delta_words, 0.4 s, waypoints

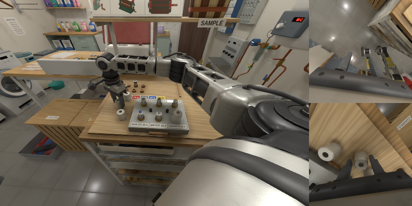R -188 355 408, 0 100 0, -80 0 60, 52. L -354 257 40, 0 100 0, 93 0 37, 50. Base. Head -40 41. Camera 400, 0 66 75, 100 0 0

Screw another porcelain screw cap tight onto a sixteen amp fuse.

R down 1 tipaway 0 close 21 B500500500
